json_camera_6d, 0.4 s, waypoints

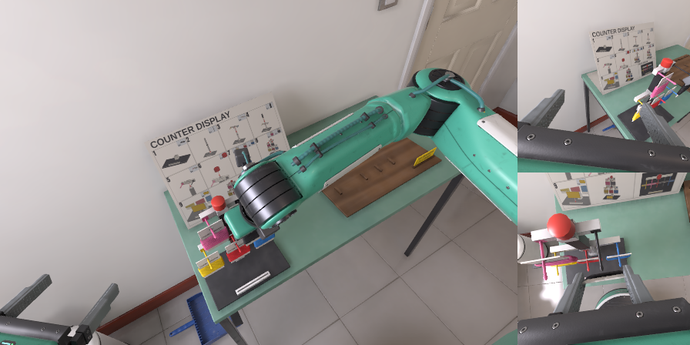R -12 103 562, -11 35 93, 85 -45 27, 55. L -295 188 436, 13 -41 90, 99 9 -10, 110. Base. Camera 1515, -11 -67 -74
{"right": {"position": [-0.012, 0.103, 0.562], "rotation": [-0.513, -0.822, 0.247, 0.851, -0.448, 0.274], "gripper": 0.055}, "left": {"position": [-0.295, 0.188, 0.436], "rotation": [0.039, -0.907, -0.420, 0.991, 0.088, -0.098], "gripper": 0.110}, "base": [0.000, 0.000, 0.000]}

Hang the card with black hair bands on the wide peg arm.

{"right": {"position": [-0.024, 0.090, 0.576], "rotation": [-0.508, -0.823, 0.254, 0.855, -0.446, 0.266], "gripper": 0.047}, "left": {"position": [-0.295, 0.188, 0.436], "rotation": [0.039, -0.907, -0.419, 0.991, 0.088, -0.097], "gripper": 0.110}, "base": [0.000, 0.000, 0.000]}
